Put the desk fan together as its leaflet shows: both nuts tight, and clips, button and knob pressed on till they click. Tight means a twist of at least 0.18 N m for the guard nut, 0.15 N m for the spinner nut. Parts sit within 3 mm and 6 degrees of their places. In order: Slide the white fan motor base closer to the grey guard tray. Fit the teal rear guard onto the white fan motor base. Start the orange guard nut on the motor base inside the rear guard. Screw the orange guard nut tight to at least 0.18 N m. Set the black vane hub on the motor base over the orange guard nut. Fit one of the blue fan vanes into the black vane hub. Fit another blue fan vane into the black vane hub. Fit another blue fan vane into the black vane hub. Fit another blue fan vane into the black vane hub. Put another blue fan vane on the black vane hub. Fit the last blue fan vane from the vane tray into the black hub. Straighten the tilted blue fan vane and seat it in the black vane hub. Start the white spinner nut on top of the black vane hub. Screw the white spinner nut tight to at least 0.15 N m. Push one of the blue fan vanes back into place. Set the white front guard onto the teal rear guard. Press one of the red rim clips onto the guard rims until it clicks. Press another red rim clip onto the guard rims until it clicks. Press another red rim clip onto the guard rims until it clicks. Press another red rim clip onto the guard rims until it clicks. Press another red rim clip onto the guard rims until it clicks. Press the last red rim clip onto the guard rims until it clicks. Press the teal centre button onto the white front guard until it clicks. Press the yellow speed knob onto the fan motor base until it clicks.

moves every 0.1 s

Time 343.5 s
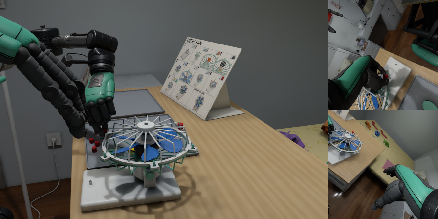C519 R463528318500600500591500540096t515488623i521606624m504606625r487607622l472604602e396526252 L462574420520598499517498599003t516467624i516442626m507455562r490457556l478459551e403532503

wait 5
L499499500
hold
hold
L500499500
hold
hold
Lt502491497i501508497
Lt500497499i500503499
Lt500501500i500499500
Lt500501500i500499500
Lt500502500i500498500
Lt501502500i500498500
Lt500504500i499494500m500500502r500501501l500501501
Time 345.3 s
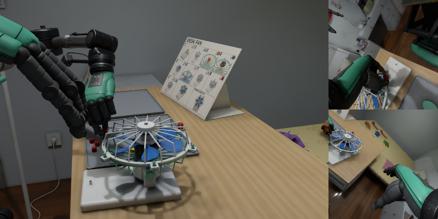C519 R463528318500600500591500540096t515488623i521606624m504606625r487607622l472604602e396526252 L462573420520598499517498599007t516470625i516440626m507455562r490457556l478459551e403532503

Lt500502500i499495500r500501502l501502503
Li499497500m500501507r500502506l500502505
Lm500502508r500501504
L499498500r500503504
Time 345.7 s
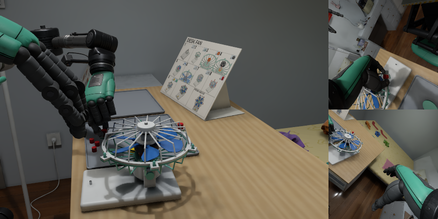C519 R463528318500600500591500540096t515488623i521606624m504606625r487607622l472604602e396526252 L462573420520598499517498599011t516472625i515435626m507456569r490459561l478461555e403532503

L498490500500499500500m499499503r500502503l500499503
L496482502500497500500t499500500i500499500m500500502r500501503
L494480510500489502500m500500502r500500502
L492483521500481503500m500500502r500500502l501500501
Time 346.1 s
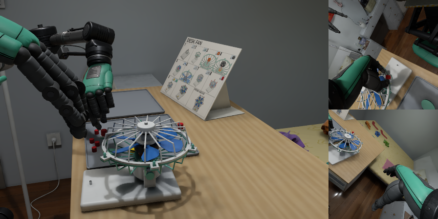C519 R463528317500600500591500540096t515488623i521606624m504606625r487607622l472604602e396526252 L461567422519598500510498599011t515472625i515434626m507457572r490461564l478460558e400531504

L489497536500476504500m500500502r500500502
L485510549499474504500i500501500r500499501
L483518554498473505500r500499501l500501501
L483519555498474505500
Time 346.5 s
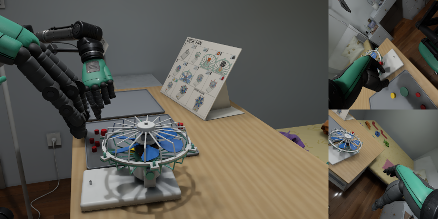C519 R463528318500600500591500540096t515488623i521606624m504606625r487607622l472604602e396526252 L455570440513599504474499597011t515472625i515434626m507457574r490460566l479460559e377530507

L483520555498474504500e440500490
L483519555498474504500e444501487
L483519555498473504500e451499484
L483519555497473503500e458496482
